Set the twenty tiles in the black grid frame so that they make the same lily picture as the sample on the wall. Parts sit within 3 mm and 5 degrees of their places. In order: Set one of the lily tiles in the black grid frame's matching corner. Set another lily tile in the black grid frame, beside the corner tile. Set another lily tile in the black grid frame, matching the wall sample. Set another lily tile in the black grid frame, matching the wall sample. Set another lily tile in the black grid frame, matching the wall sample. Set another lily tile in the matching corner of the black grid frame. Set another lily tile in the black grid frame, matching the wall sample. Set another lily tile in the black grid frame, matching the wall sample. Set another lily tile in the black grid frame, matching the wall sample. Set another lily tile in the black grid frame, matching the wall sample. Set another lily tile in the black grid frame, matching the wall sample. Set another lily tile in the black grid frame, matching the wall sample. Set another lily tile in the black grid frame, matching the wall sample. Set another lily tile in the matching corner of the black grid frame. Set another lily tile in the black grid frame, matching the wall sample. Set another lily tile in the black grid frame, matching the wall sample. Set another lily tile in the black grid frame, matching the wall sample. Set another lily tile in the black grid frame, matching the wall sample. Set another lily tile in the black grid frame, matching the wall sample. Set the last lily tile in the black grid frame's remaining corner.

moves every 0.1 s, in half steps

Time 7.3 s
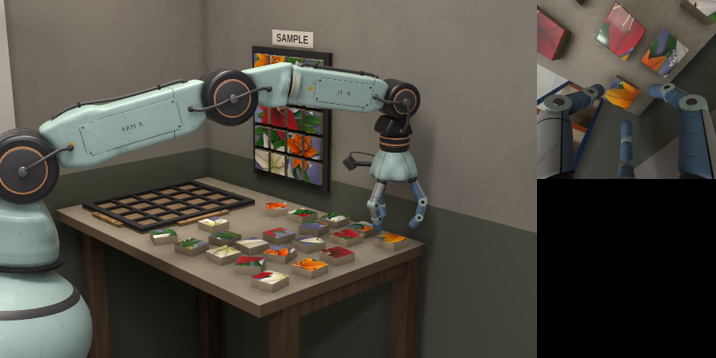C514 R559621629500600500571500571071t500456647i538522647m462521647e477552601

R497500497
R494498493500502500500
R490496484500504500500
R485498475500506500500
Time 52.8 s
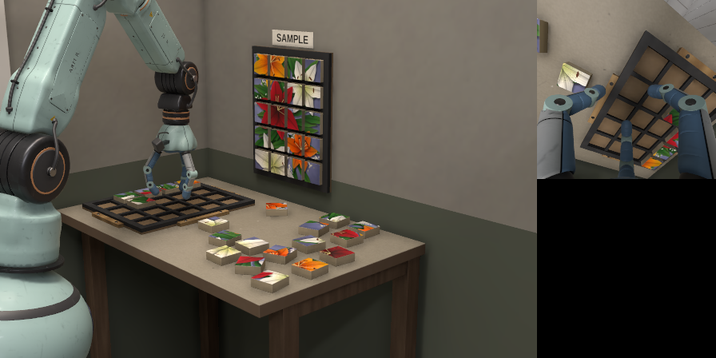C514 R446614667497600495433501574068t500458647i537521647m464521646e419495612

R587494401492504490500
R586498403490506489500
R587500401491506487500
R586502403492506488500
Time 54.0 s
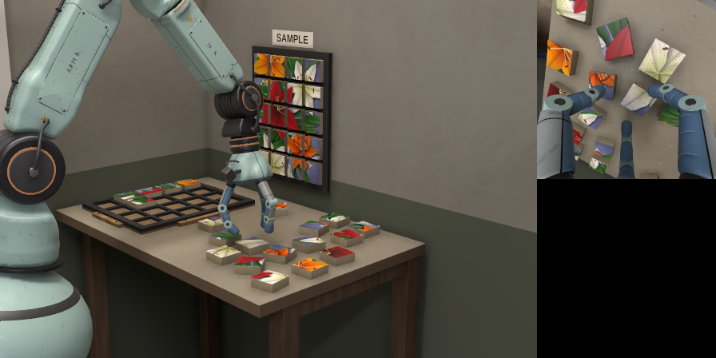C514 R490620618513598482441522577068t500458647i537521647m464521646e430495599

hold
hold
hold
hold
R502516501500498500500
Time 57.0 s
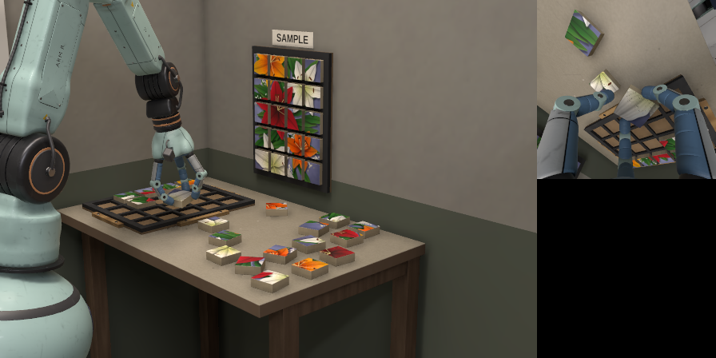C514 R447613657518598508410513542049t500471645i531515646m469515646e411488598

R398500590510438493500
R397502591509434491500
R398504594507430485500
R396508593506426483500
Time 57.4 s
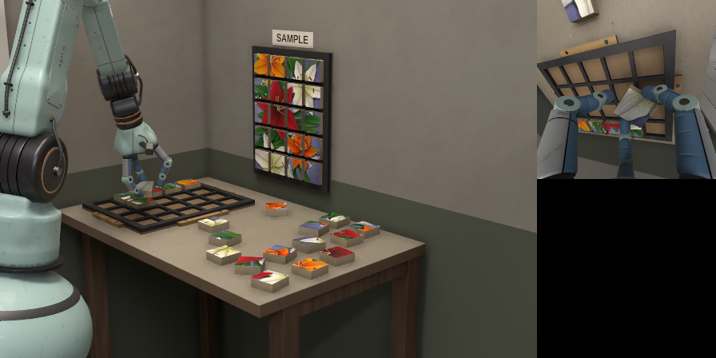C514 R424613677519596522402520495049t500471645i531515646m469515646e408489604

R399512592506428483500
R410516582504434482500
R425520567504442482500
R448520547504456486500
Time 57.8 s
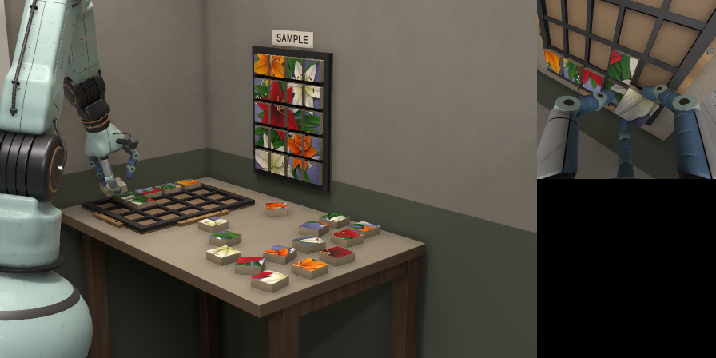C514 R404616695519593533420534451049t500471645i531515646m469515646e402494616

R474516523501474492500
R492508507
R499504502
hold
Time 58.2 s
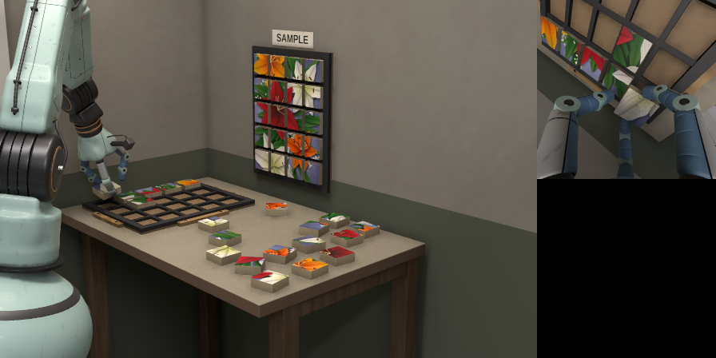C514 R401618698518592536427537442049t500471645i531515646m469515646e401495619

R500500500500498500500
R500500500
hold
hold
hold
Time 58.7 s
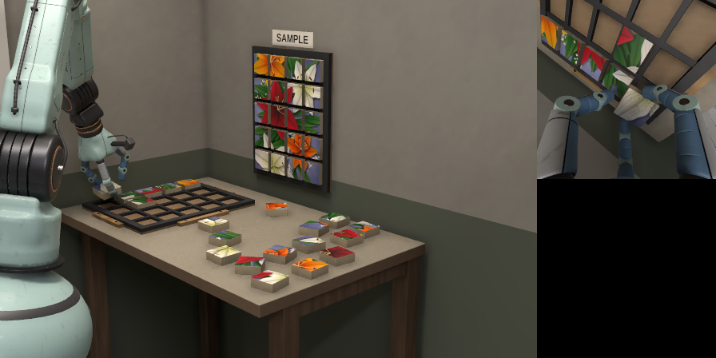C514 R401618698518592536428537442049t500471645i531515646m469515646e401495619

R496512498501500503500
R495522498500498504500
R496524498
R498520499
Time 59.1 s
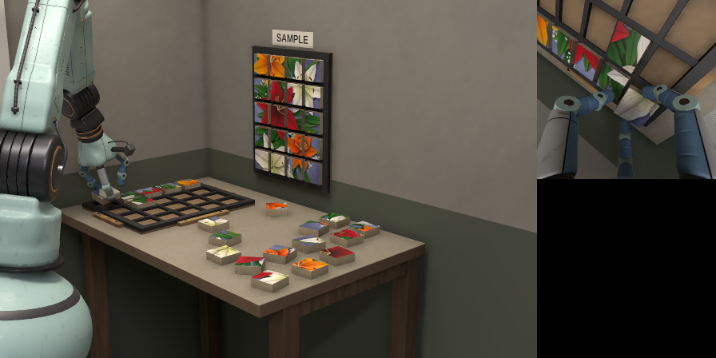C514 R400622698516592536427535441049t500471645i531515646m469515646e401496621

R498516499
R501510498
R501506494
R501504492497500501500
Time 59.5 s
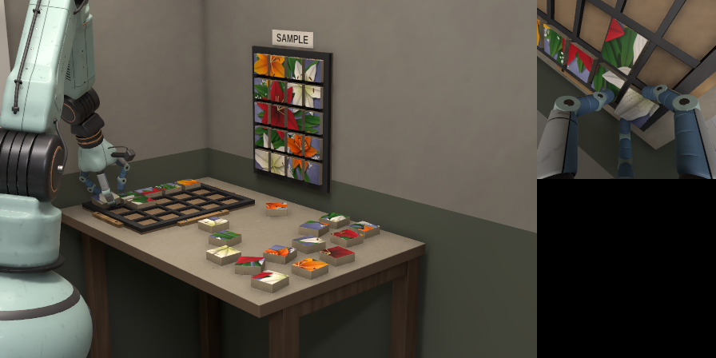C514 R400624697516592536427535441049t500471645i531515646m469515646e401497623

R501506498487500500500
R500510504478500501500
R498508504484500501500t500497500i497501499m505501499
Rt500491501i503505500m500504500
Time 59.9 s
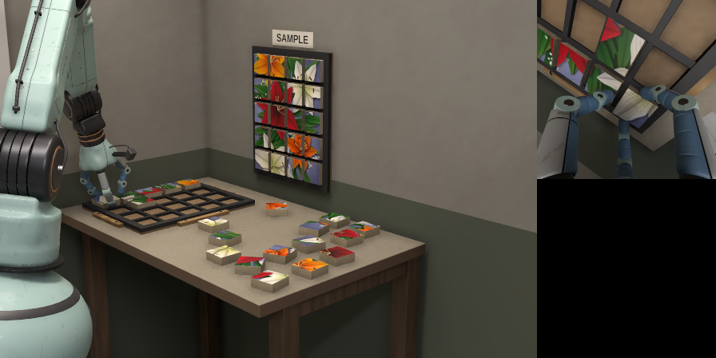C514 R400626697515595526427528438048t500471645i529514646m467514646e401499626

Rt500488501i507507501m496506500
Rt500490501i507507501m496506500
Ri508507501m497506500
Ri508507501m499503500
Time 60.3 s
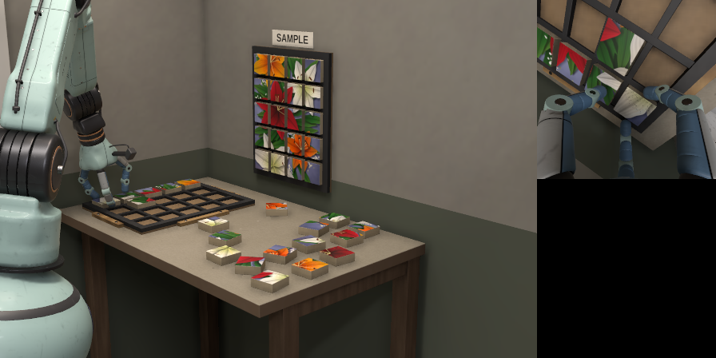C514 R400626697515595525427528438063t500459646i532517646m464520646e401499625

Ri508507501
Rt500499500i508507501
R500504500i508507502
Ri508508502
hold
Ri508508502
R501504498
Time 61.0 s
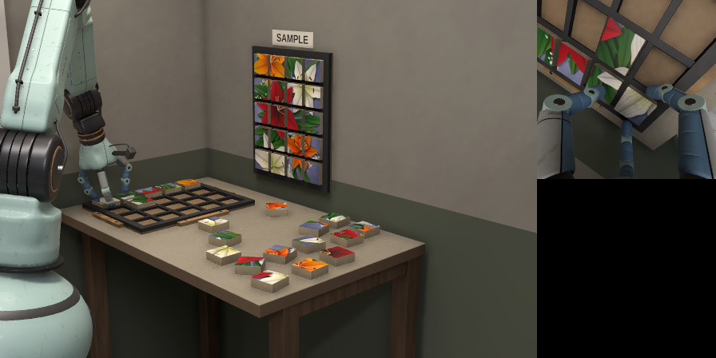C514 R400625697516596525427528438067t500458646i535519646m463521646e401499626

R501498498499502502500i508509502
R502488496501506503500t500498500i506506501m498501500
R516464490503514503500i499498499
R532450477503522508500i497495499
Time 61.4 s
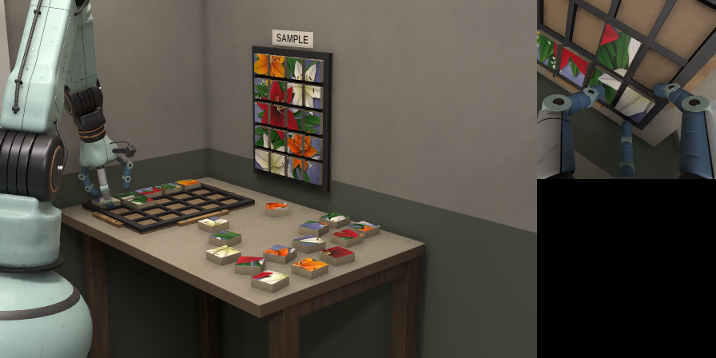C514 R401622696515596525423527442075t500457646i542527647m462522646e402497622

R565458455500526509500i496496499
R593474437498528510500
R604484426499532511500
R607490425499538511500i499499500
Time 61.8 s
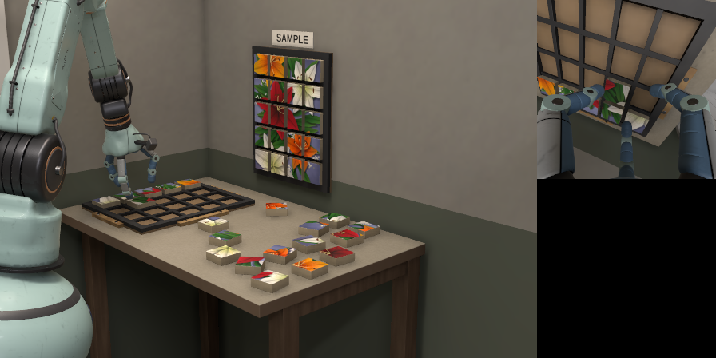C514 R419615684513597522411521460072t500456646i539523646m462522646e408491610

R609492424497542512500
R607494425497542512500
R607494425498542510500
R608496426498542510500
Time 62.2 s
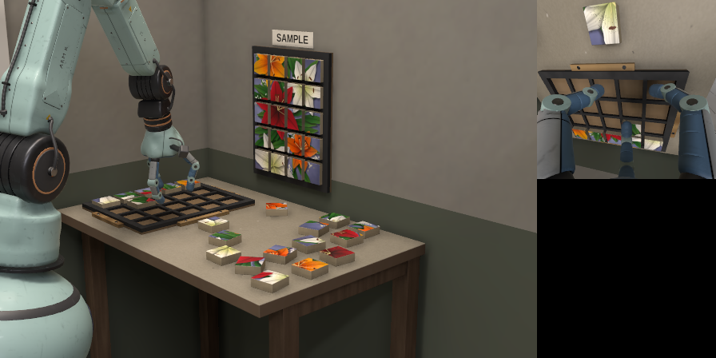C514 R440614669510598518402512486072t500456646i538522646m462522646e413489601

R608498426496538509500
R609500424495534506500
R607500425496528505500
R609500424494524504500
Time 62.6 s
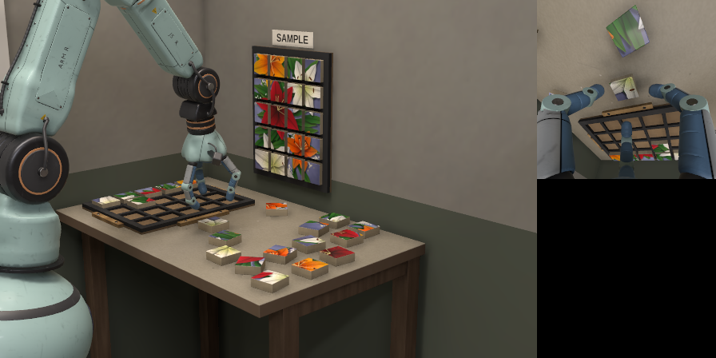C514 R467614651507599513401505516072t500456646i538522646m462522646e419490598

R611502425493516506500
R611504425494512504500
R612506423492506503500
R609506424492502503500
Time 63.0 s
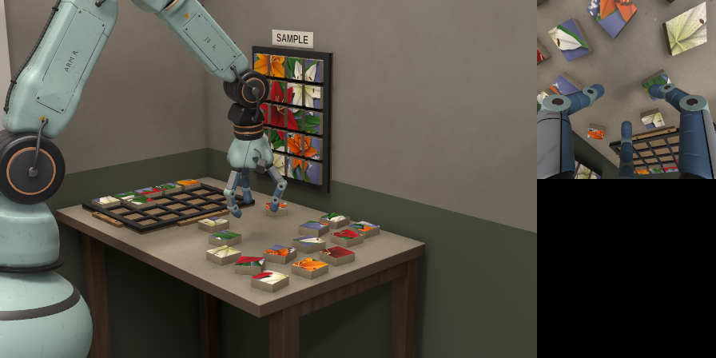C514 R488614636504599509403502525072t500456646i538522646m462522646e431494597

R609508424493498501500
R612510423491494500500
R609512424491492500500
R602516430493490501500
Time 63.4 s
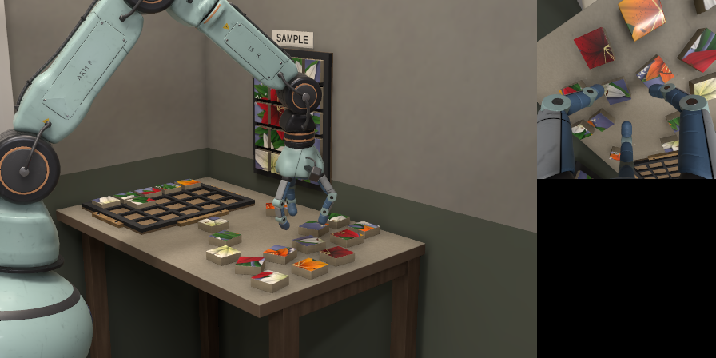C514 R515616617502600504402501522072t500456646i538522646m462522646e446503595

R590520438493490501500
R573520450495490502500
R544516472
R518512489498498499500
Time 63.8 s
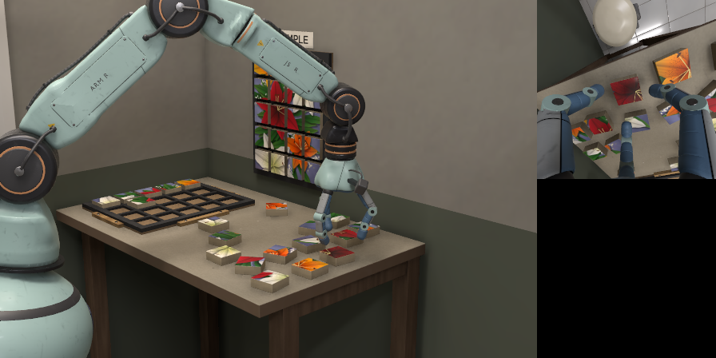C514 R530620607499600501401499516072t500456646i538522646m462522646e457512592

R505506498
hold
hold
hold
hold
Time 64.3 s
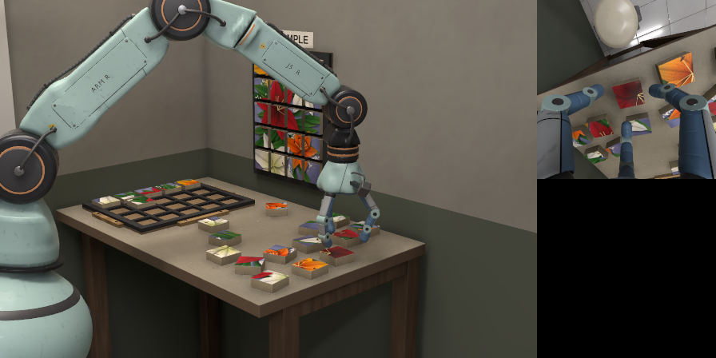C514 R531621606500600500401500515072t500456646i538522646m462522646e458513592

R502520501
R504536502499502497500
R504538502
R502530501t500505500i496497500m504497500
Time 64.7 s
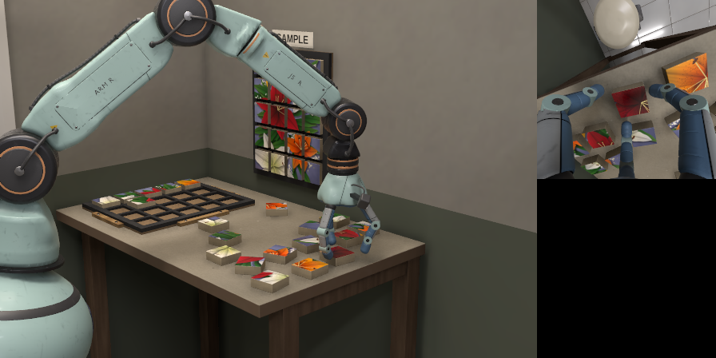C514 R532628607501600500401501516072t500456646i538522646m462522646e460516593

R501520498
R501512498i496498500
Rt500505500i496498500m504498500
Rt500505500i496498500m504498500
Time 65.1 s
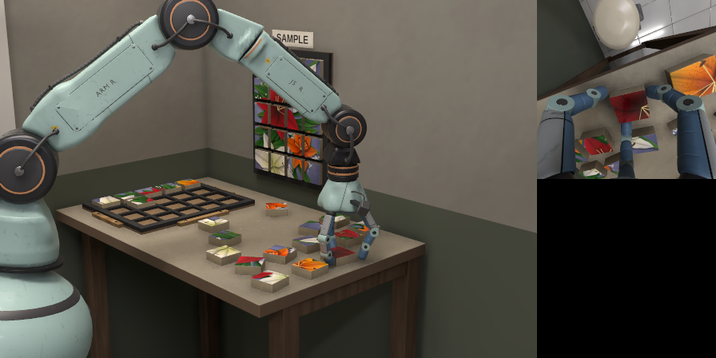C514 R532630606501600500401501516061t500463646i533519647m466519646e461517593

Ri496498500m504498500
Rt500501500i496498500m504498500
Rt500503499i496498499m504498499
Rt500506499i493496498m507496498
hold
R500492500
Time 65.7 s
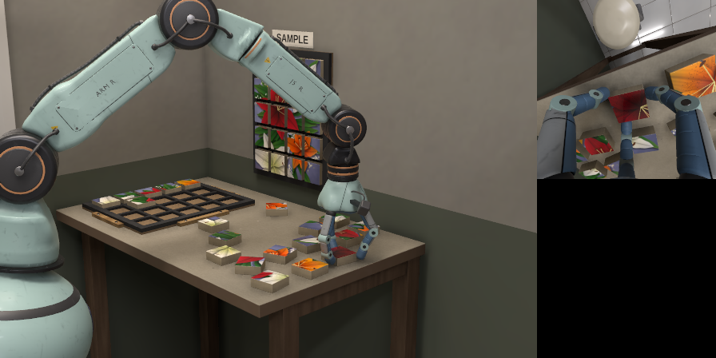C514 R532630606501600500401501516056t500465647i531518646m468518646e461517593

R498482504
R489462510499508502500
R477446522501520503500
R453454545501540503500
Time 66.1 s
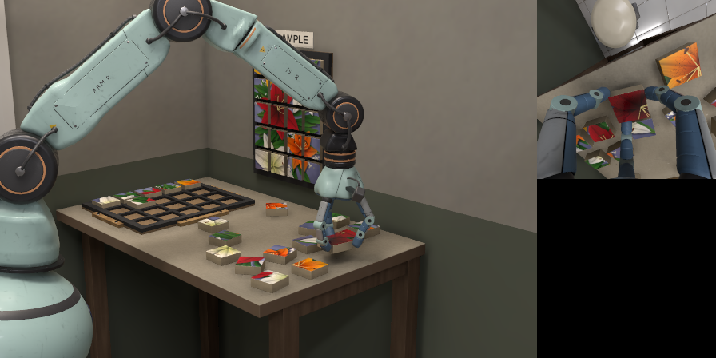C514 R529622609500600500403500523056t500465647i531518646m468518646e457513594

R433470564500558504500
R424480575499566506500
R424486575499568508500
R424490575497568507500
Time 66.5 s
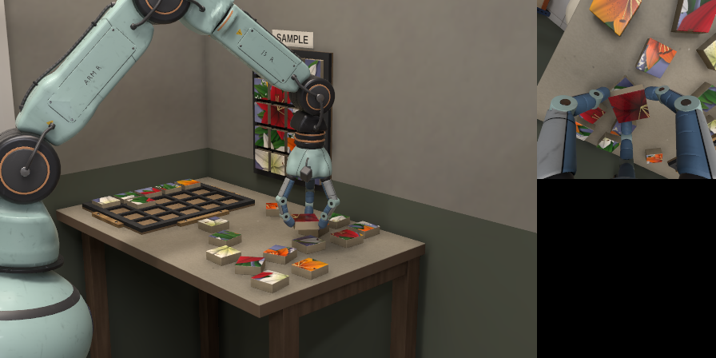C514 R514617624497600500424498565056t500465647i531518646m468518646e448506599

R421492576497566507500
R421492576497566507500
R424494575497566507500
R425494573498564505500
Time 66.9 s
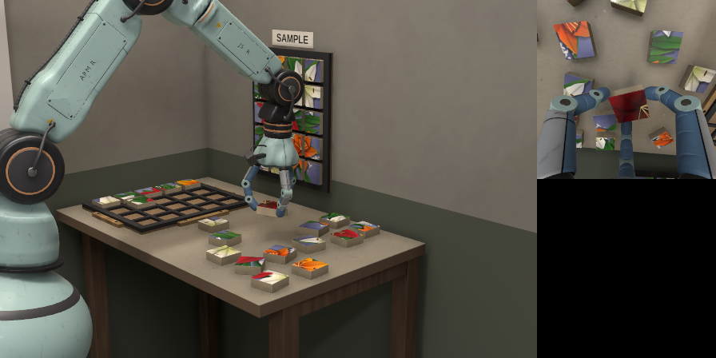C514 R496615640493600499465498594056t500465647i531518646m468518646e440502604

R424496575497564507500
R422496574495564506500
R424498575495564506500
R423498577495566506500
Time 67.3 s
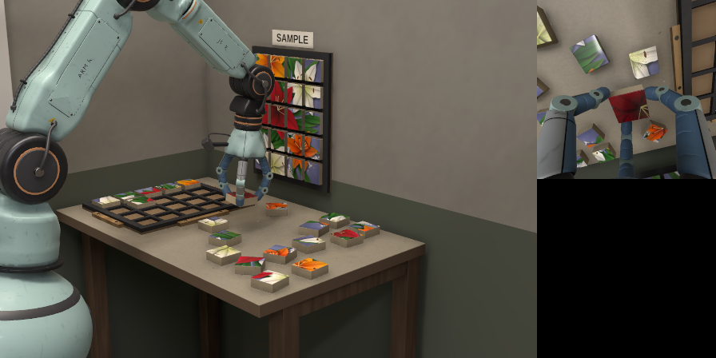C514 R479614657490599500512501599056t500465647i531518646m468518646e433501609

R424500575494566508500
R425500573492564507500
R424500575492564507500
R424502575490564507500
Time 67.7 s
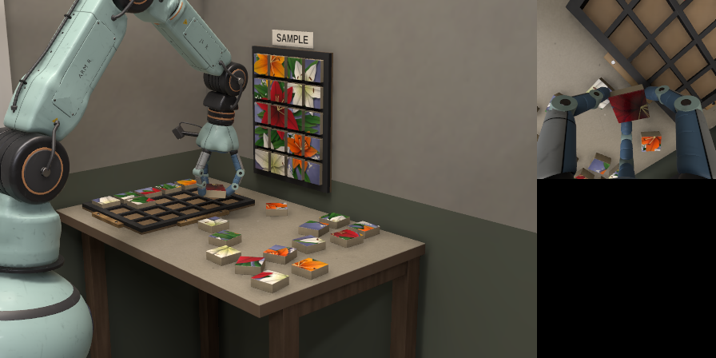C514 R462614673485599500558508581056t500465647i531518646m468518646e429502615

R424504575490566507500
R426504576490566507500
R425504573490566507500
R425508573489566506500t500505498i494495498m505495498
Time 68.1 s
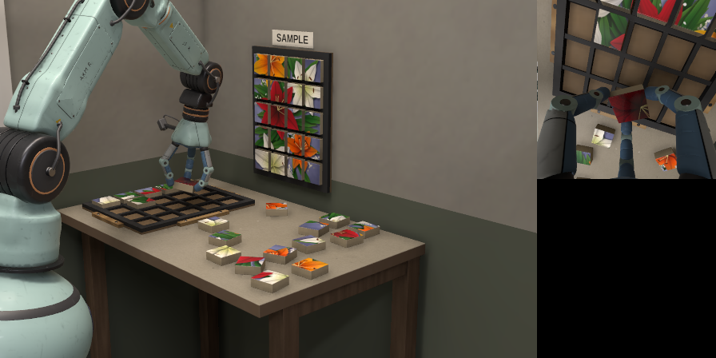C514 R445615689482598500589516542056t500465647i531518646m468518646e425505624

R427510572489564506500
R436514563490558507500
R451516550491546505500
R471516531495530502500
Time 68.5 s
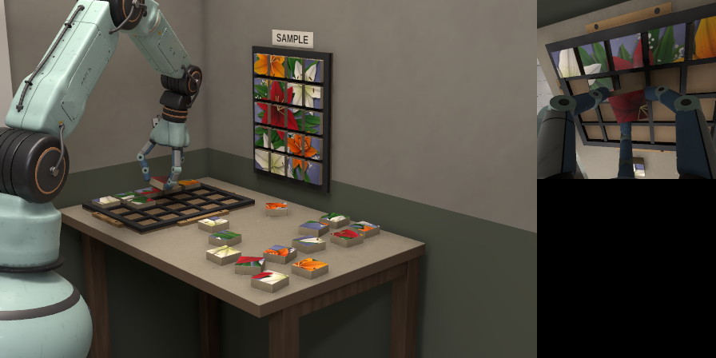C514 R431618703479598500598521501056t500464646i531518646m468518646e421511632

R487512514499514502500
R497506503
hold
R500500500
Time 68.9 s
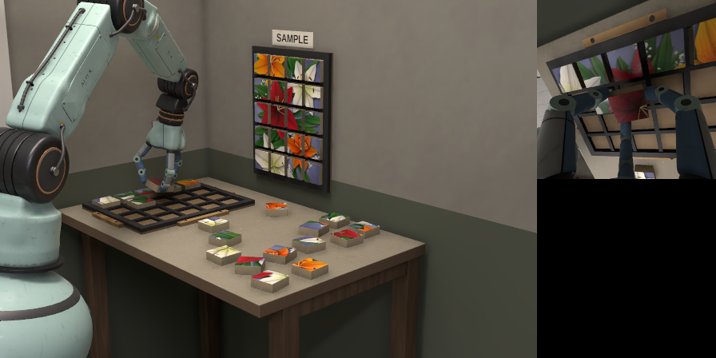C514 R429620705478598501597522494056t500464646i531517646m468517646e421512634

hold
hold
R502510501503502499500
R504522502
R504526500
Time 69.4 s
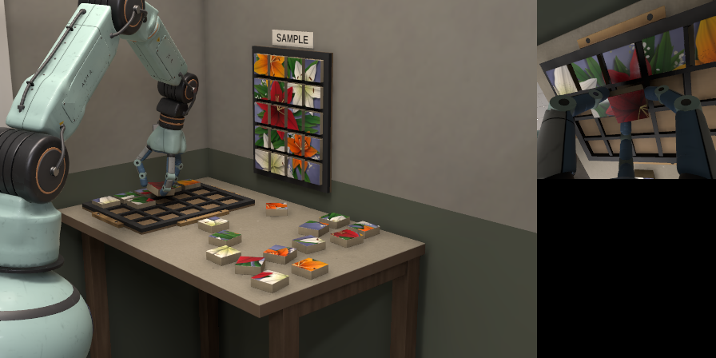C514 R429623705478598503597522494056t500464646i531517646m468517646e421512634

R503520499
R500514500
R502510501
R506506501
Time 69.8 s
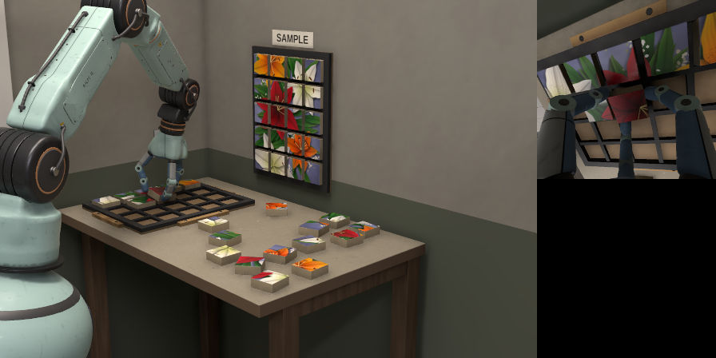C514 R430626705478598502597522494056t500464646i531517646m468517646e422514635

R509504500501502498500
R503506499500502491500i495496499m506497499
R498506499499500484500t500505499i497498499m505499499
R499504502t500502500i499500500m501500500
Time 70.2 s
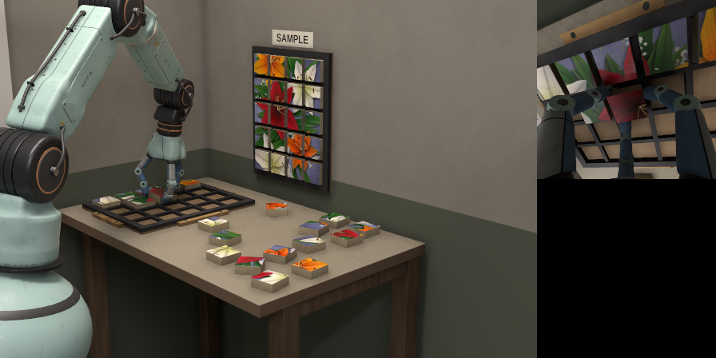C514 R430627705485599502599515493056t500463646i531517646m469517646e421514635

R500502500500500496500t500499500i501501500m498500500
R502502501t500498500i503502500m496501500
Rt500497499i504503500m496502500
hold
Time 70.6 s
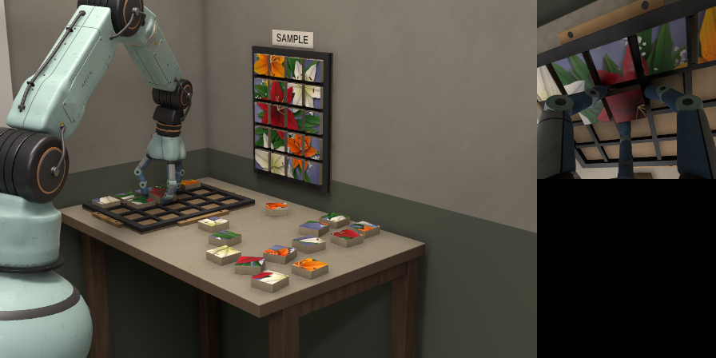C514 R431627705486599502599514493063t500459646i534519646m465518646e420513636

Rt500499500
Ri502501500
Ri501501500m499501500
hold
Rm500502500
Rm500501501
Ri501501501m500501501
R500498500
R500492500
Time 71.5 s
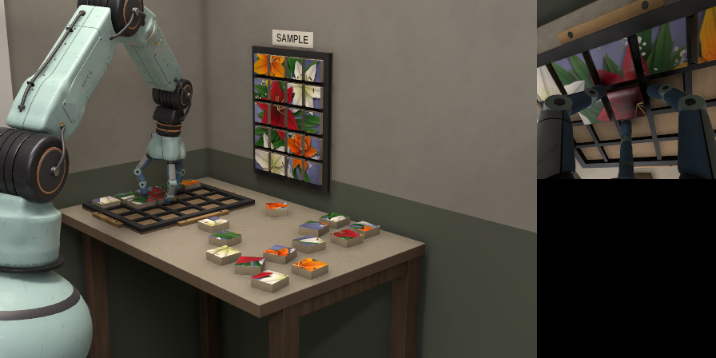C514 R431627705486599502599514493067t500459646i536521646m464521647e420513636

R502484496t500498500i501501500m499501500
R506464483
R515448463499502497500
R529454427497508497500
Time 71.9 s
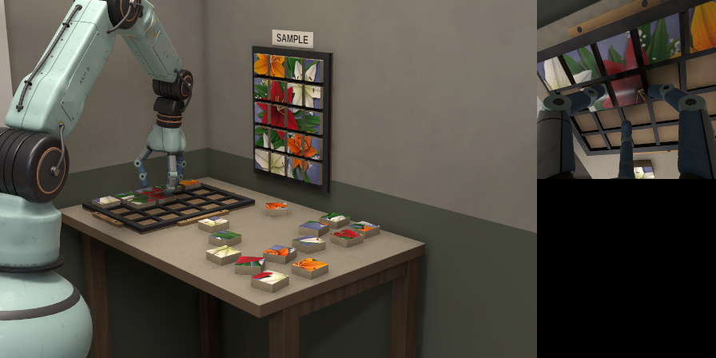C514 R432620701487599503599513493070t500457646i537522647m463521647e420508630

R543470396497514497500
R549482382497518497500
R552488376495520496500
R551492378494522495500
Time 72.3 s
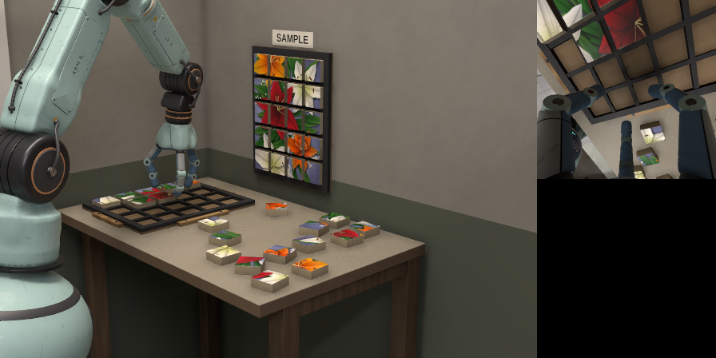C514 R441615680489599503598511482070t500457646i537522647m463521647e420497614

R551496378494526495500
R552500376496528494500
R553502375496530494500
R553504375494534495500
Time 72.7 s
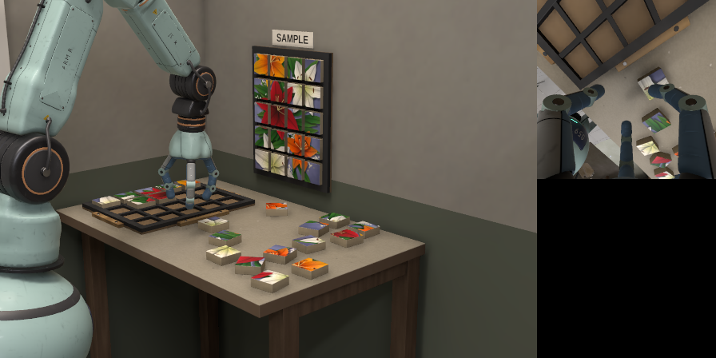C514 R453614653494600502593507463070t500457646i537522647m463521647e419491600

R551506378494538495500
R553512379496540494500
R551514383496540494500
R543518401495536496500
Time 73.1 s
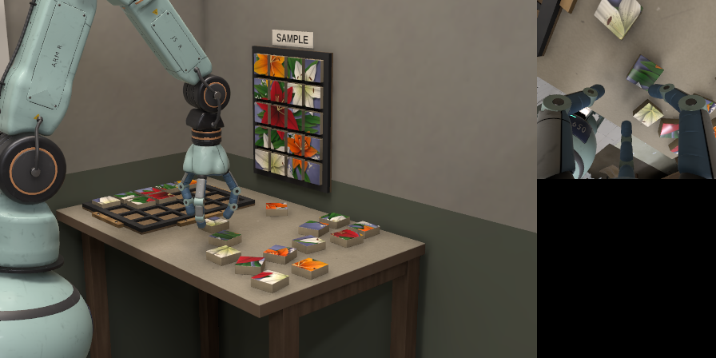C514 R466616624498600502576503435070t500457646i537522647m463521647e418488592

R533522423495532496500
R520522452497520497500
R510516478497508497500
hold
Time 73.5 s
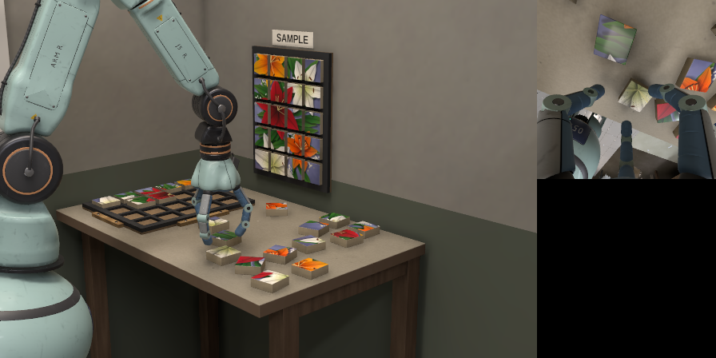C514 R471620612500600500565500424070t500457646i537522647m463521647e421489591

hold
hold
hold
hold
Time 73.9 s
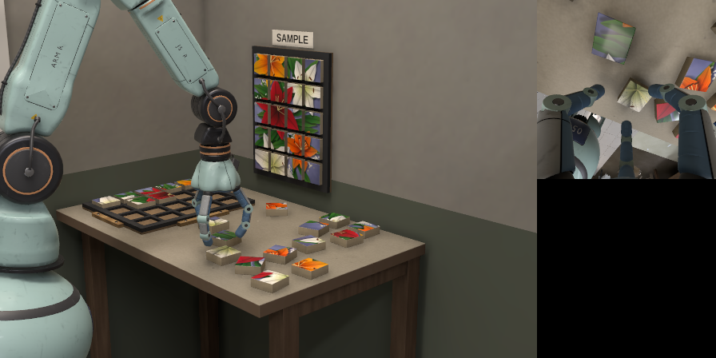C514 R471621612500600500565500424070t500457646i537522647m463521647e421489591

R502518501500502500500
R502534501
R502536501
R502530501t500506500i495497500m505497500
